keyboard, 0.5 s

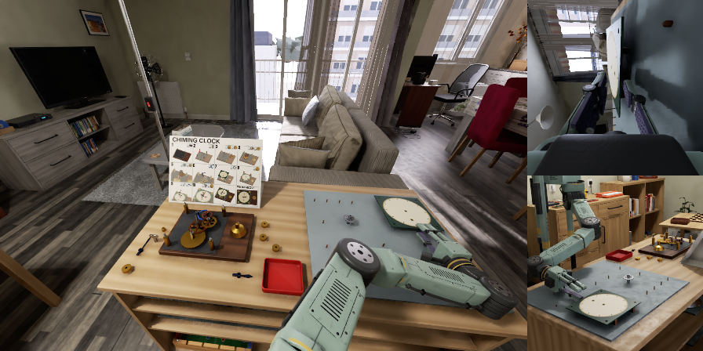R 575 560 469, 10 19 98, -2 98 -19, 28. Base. Camera 605, 0 56 83, 100 0 0

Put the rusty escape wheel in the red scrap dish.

> r34
